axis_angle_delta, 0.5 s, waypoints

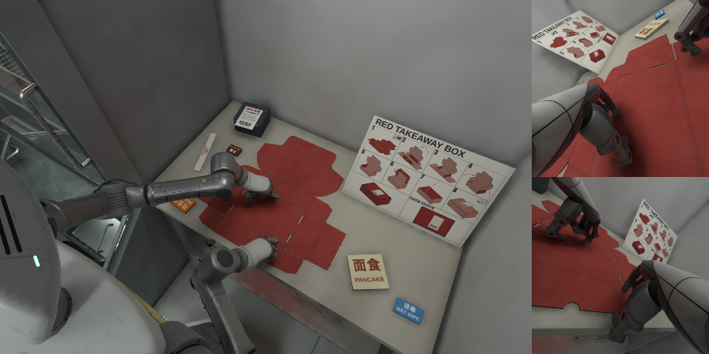R 450 -66 816, 20 -9 -98, 88 -42 22, 28, tips 15 20 122, 17 82 123, 7 47 81, -11 43 71. L 616 48 806, 2 -3 -100, -56 83 -3, 27, tips 15 -21 121, 17 -81 123, 7 -47 80, -11 -44 71. Base. Camera 119 -300 1827, 48 32 -82, 53 -85 -2

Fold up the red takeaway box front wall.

right position: 1.1 0.0 -0.9; rotation: -0.45 -0.89 0.02 2.1; gripper: 2.8; thumb: 0.0 0.1 -0.1; index: 0.0 0.0 0.0; middle: 0.0 0.0 0.0; ring: 0.0 0.0 0.0
left position: -0.3 0.1 -1.3; rotation: -0.55 0.70 0.45 0.5; gripper: 3.1; thumb: -0.1 0.4 0.3; index: 0.0 0.0 0.1; middle: 0.0 0.0 0.1; ring: 0.0 0.0 0.0
base: 0.0 0.0 0.0
